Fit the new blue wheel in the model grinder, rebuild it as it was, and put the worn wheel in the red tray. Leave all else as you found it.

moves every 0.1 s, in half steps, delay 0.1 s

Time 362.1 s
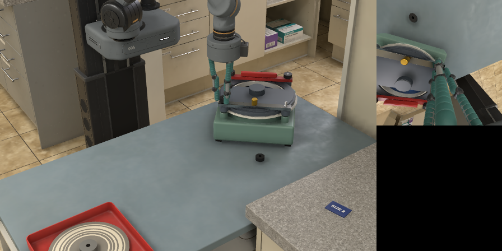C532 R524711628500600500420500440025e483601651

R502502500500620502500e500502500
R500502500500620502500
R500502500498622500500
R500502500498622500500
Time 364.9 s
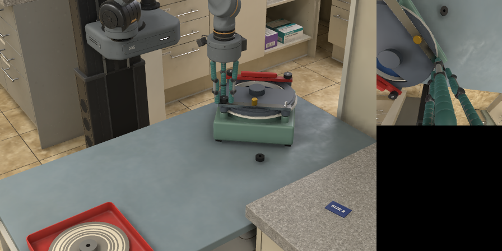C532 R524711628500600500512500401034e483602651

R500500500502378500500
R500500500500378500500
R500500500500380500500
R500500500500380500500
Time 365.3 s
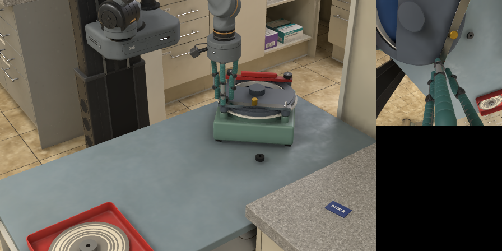C532 R524711628500600500590500457034e482602650

R500500500500380500500
R500500500500388500488
R500500500500428500500
hold
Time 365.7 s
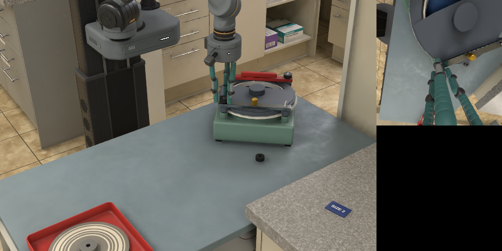C532 R524711628500600500595500530028e482602650

R500500500500496500500
hold
hold
R498500500500510500495
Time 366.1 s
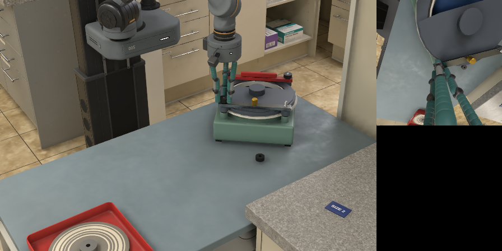C532 R524711628500600500595500532026e482602650

R498500500500550500500e496506499
R500500500500594500500
R498500500500616500500
R500500500500620500500
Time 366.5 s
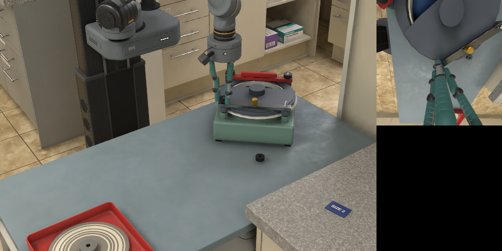C532 R524712628500600500597500475025e482603650

R500500502500622500500
R500500502500622500500
R500500502500620500500
R500500502500620500500
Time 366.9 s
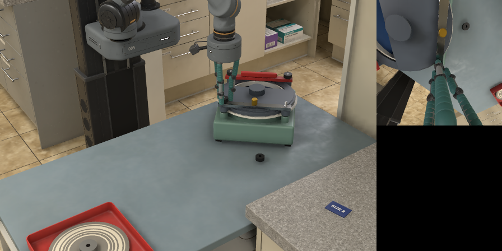C532 R524712628500600500550500413025e482602650

R500500502500622502500
R500500502500622502500
R500500502498620500500
R500500502498620500500
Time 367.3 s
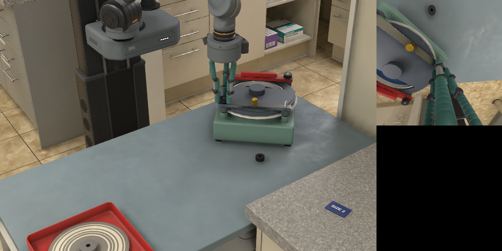C532 R524712628500600500454500411025e483602651

R500500502500620500500e500500500
R500500502500622500500
R500500502500622500500
R500500502500622500500
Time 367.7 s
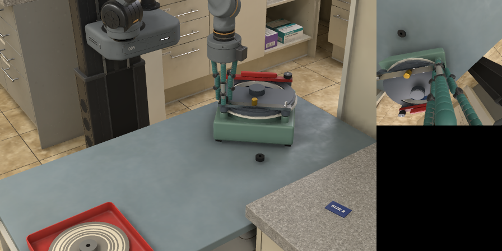C532 R524712628500600500402500481025e484601651

R500500502500620500500
R500500502500620500500
R500500500500620502500e504500499
R500500500500622502500
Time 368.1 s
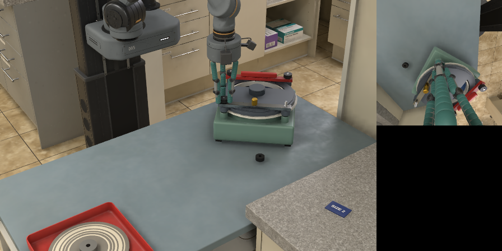C532 R524712628501600500417500556025e484601651

R500500500498622500500
R500500500498612502510
R500500500498570502508
R500500500500526500500
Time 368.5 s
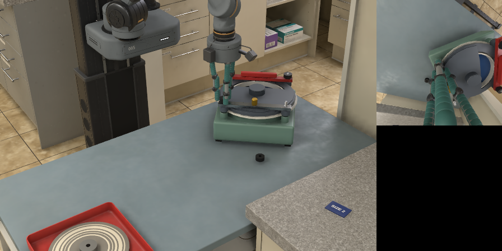C532 R524712628500600500485500599027e485600651

R500500500500504500500
hold
hold
R502500500500450500500
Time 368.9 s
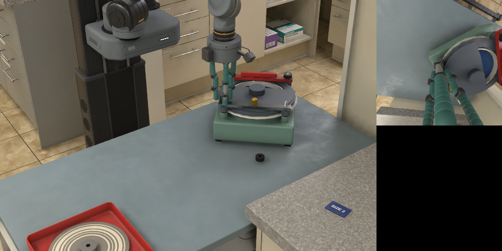C532 R524712628500600500490500600034e485600651

R500500500500400500500
R500500500500380500500
R500500500502380500500e491508496
R500500500502380500500
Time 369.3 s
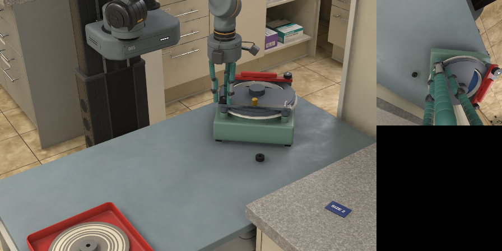C532 R524712628500600500429500570034e485600651

R498500500502380500500
R500500500502378498500
R502500500502378498500
R500500500500380500500
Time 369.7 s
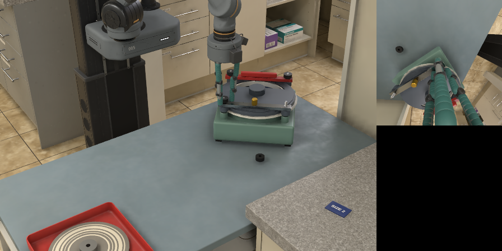C532 R524712628500600500403500477034e483602651

R500500500500380500500
R500500500500380500500
R500500500502380500500
R500500500502378500500
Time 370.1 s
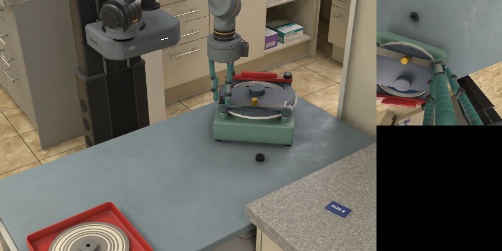C532 R524712628500600500457500410034e483602651

R500500500500378500500
R500500500500380500500
R500500500500380500500
R500500498502380500500
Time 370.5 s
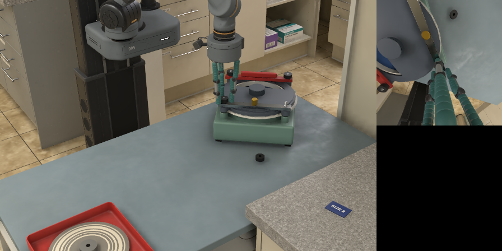C532 R524712628500600500544500410034e483602651

R500500498502380500500
R500500500500378500500
R500500502500378500500
R500500502500380500500
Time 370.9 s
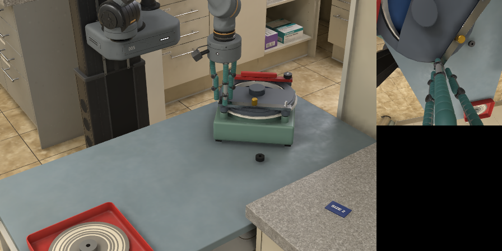C532 R524712628500600500598500478034e483603650

R500500500500388500488
R500500498500428500500
R500500498500474500500
R500500500
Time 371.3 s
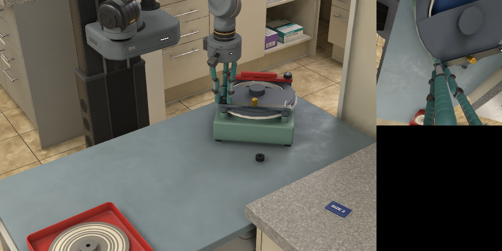C532 R524712628500600500595500532026e483603650

hold
R500500500500500500495
R500500500500508500500
R500500500500550500500e496504499
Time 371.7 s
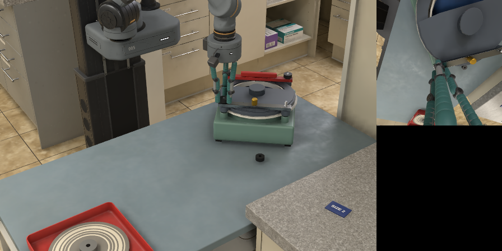C532 R524712628500600500595500531025e482603650

R500500500500596500500
R500500500500616500500
R500500500500620500500
R500500500498620500500
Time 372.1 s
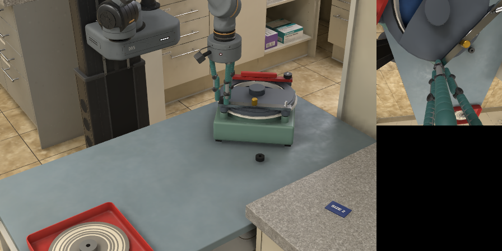C532 R524712628500600500589500454025e482603650

R500500500498622500500
R498500500500622500500
R498500500500620500500
R498500500500620502500
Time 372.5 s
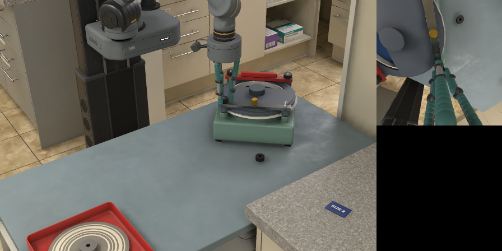C532 R524712628500600500530500405025e483602650

R498500500500622502500
R498500502500622500500e500500500
R498500502500620500500
R498500502500620502500
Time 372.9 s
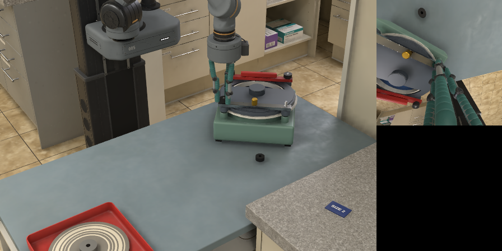C532 R524712628501600500435500424025e483602650

R500500502500622502500
R500500502498622502500
R500500502498620500500
R500500502500620500500e496502499
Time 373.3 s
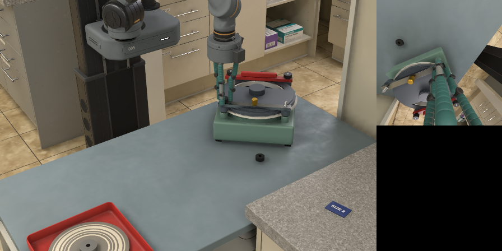C532 R524712628500600500400500503025e484601651

R500500502500622500500
R500500502500622500500
R500500502498620500500
R500500502498620500500
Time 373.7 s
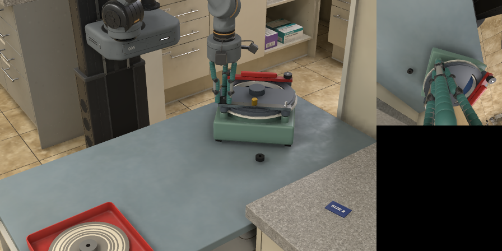C532 R524712628500600500440500580025e484601651

R500500502500614500510
R502500502500572500508
R502500502500526502500
R500500500
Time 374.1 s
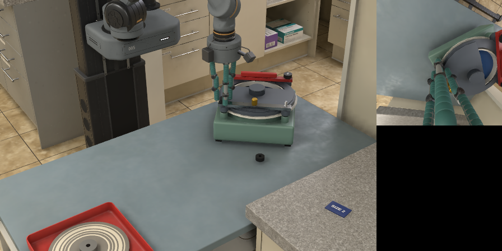C532 R524712628500600500490500599034e485600651

R500500498500492500500
R500500498500450498500
R500500500500404500500
R500500500500382500500
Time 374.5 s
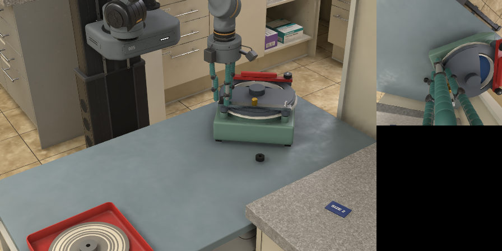C532 R524712628500600500456500590034e485601651

R500500500502380500500
R500500498502380500500
R500500500500380500500
R500500502500378500500
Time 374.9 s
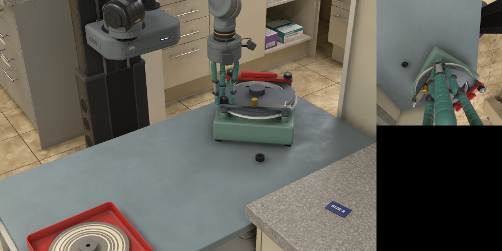C532 R524712628500600500402500522034e484601651

R500500500502378500500
R500500498502380500500
R500500498502380500500
R500500500500380500500
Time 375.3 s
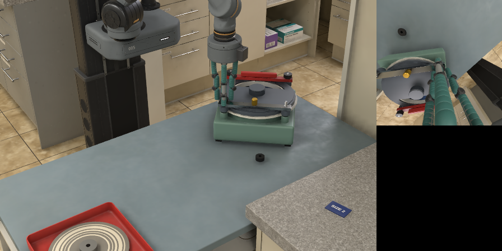C532 R524712628500600500415500447034e484602651

R500500502500380500500
R500500500502378500500
R500500500502378500500e491506498
R500500500502380500500
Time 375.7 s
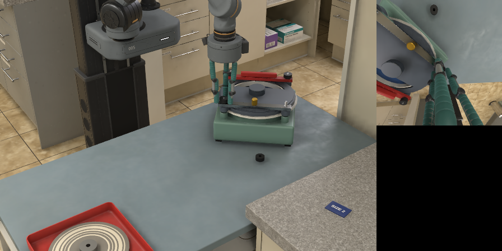C532 R524712628500600500501500400034e483602650

R498500500500380500500
R500500500500380500500
R500500500500378500500
R500500500502378500500
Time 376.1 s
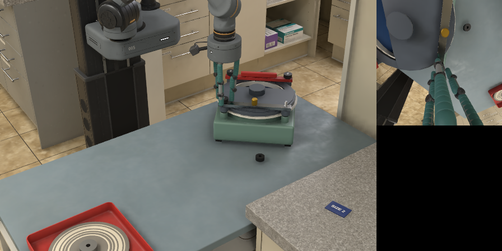C532 R524712628500600500571500429034e483603650

R500500500502380500500
R500500500500380500500
R500500500500388500485
R500500500500428500500
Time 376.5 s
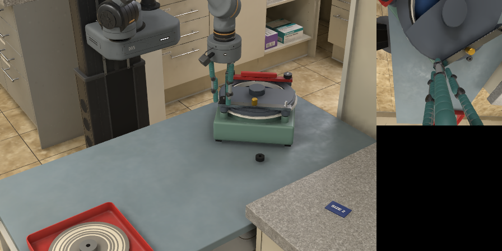C532 R524712628500600500599500511034e482603650

hold
R500500500500496500500
hold
hold
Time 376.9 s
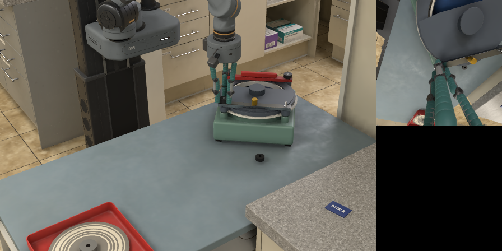C532 R524712628500600500595500532026e482603650

hold
hold
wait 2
R500500500500548500500
R500500500500596500500
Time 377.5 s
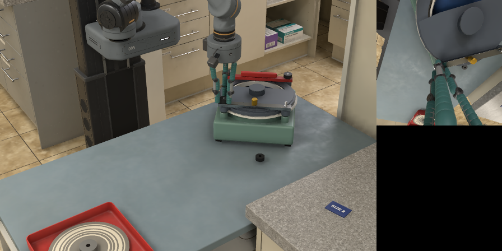C532 R524712628500600500596500528025e482603650

R500500500500614500500
R500500500500614500500e498504498
R500500500498616500500
R500500500498616500500
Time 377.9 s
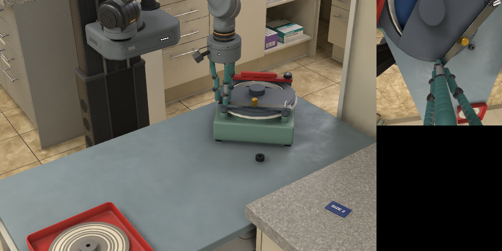C532 R524712628500600500585500447025e482603650

R500500500500616502500
R500500500500616502500
R500500500500616500500
R500500500500616500500
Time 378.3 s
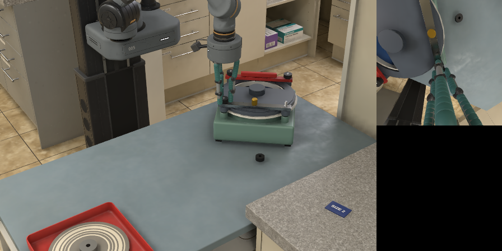C532 R524712628500600500515500401025e483602650

R500500500500614502500
R500500500500614502500
R500500500498616502500
R500500500498616502500
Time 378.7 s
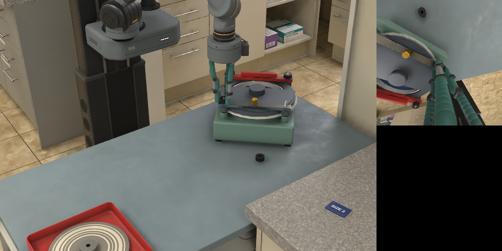C532 R524712628501600500445500417025e483602650

R498500500500616500500e498502498
R498498500500616500500
R498498500500616500500
R498498502498616500500
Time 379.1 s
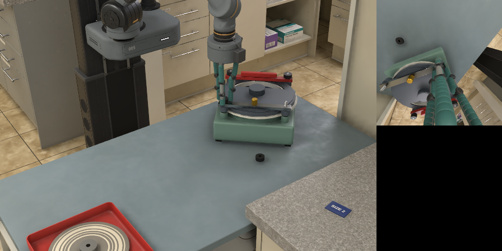C532 R524712628500600500401500488025e484602650

R498498502498616502500
R498498502500614502500
R498498502500616500500
R500498502500608502500
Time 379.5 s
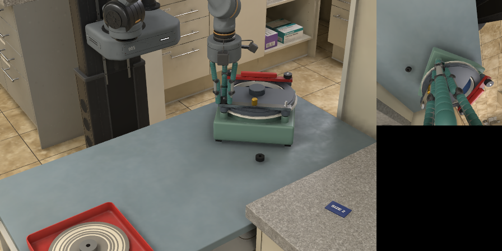C532 R524712628501600500433500574025e484601651

R500498502500570502500
hold
R500498502500508500500
hold
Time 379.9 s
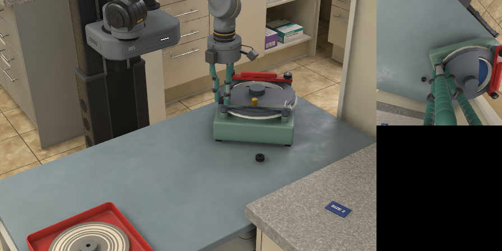C532 R524712628500600500467500594025e485601651

hold
R500498502500504500510
R500498502500504500509
hold
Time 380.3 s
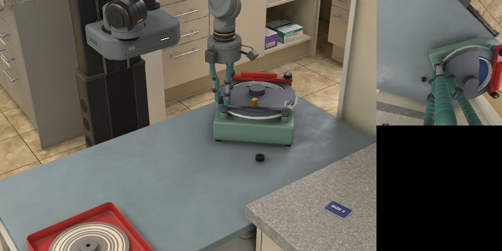C532 R524712628500600500468500595027e485601651

hold
hold
hold
hold
R500476500500462500500
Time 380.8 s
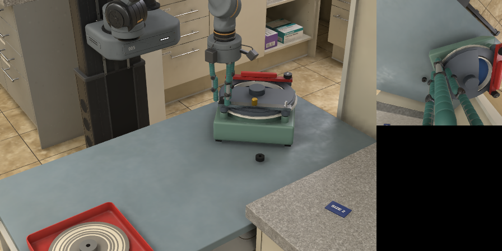C532 R524712628500600500469500595034e485601651

R505454493500426500500
R523444471500412500500
R542452446502410500503
R560472426502410500500
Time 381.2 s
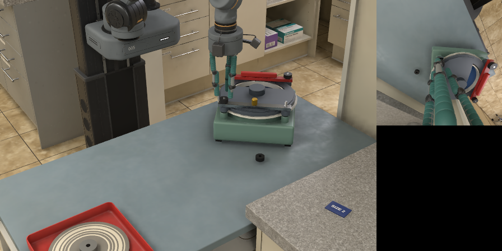C532 R526704626500600500432501574034e483599652

R566494417500412500500
R568508414500412500500
R564522417500410500500
R552554434500410498500
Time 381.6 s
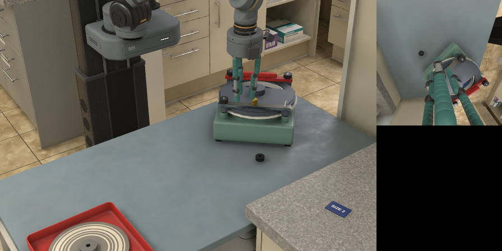C532 R541701607499600501400499508037e498614639

R535584454498410498500
R524602468497410496500
R518604478499410496500
R512600481500412498500
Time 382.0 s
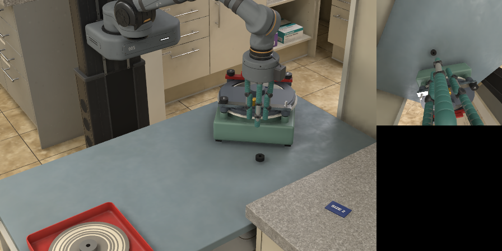C532 R547716599499600501412500452037e504625634

R511588485500416498500
R507566492500436498500
R504544497500462498500
R500520500498482498500
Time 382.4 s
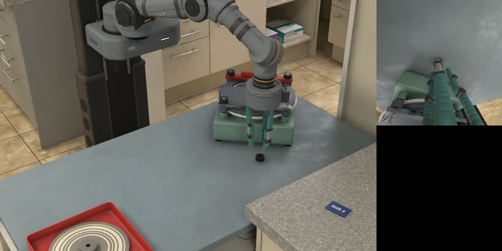C532 R550735596499600501457500410037e509639630

R500506500
R500500500
hold
hold
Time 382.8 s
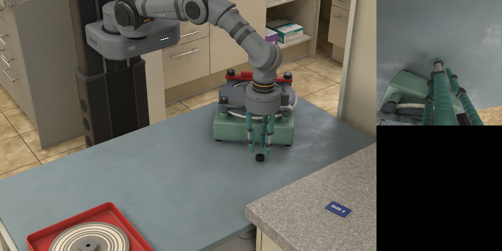C532 R550737596500600500461500408037e509639630

R500514500
R500528498e499528494
R502534498e499528496
R500528498
